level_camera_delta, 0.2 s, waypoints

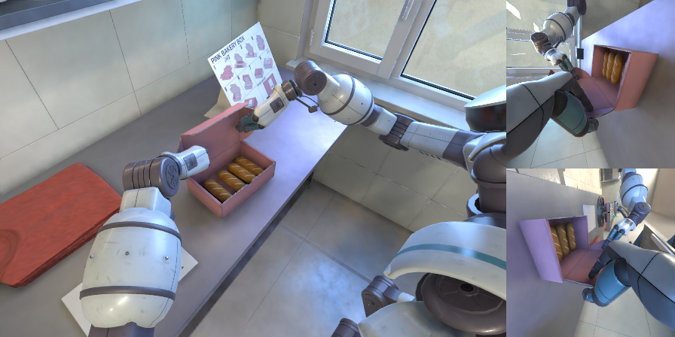R -6 581 744, -68 63 37, -47 0 -88, 14, tips 22 34 153, 23 82 155, 9 54 93. L -176 583 556, -45 63 64, -82 1 -58, 8, tips 22 -37 153, 24 -76 153, 9 -54 90. Camera 738, 3 73 68, 100 -4 0

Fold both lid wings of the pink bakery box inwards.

R500501486502516503498t499503500i499500500m500500500 L515502503502484502505t499503501i499494501m500500503
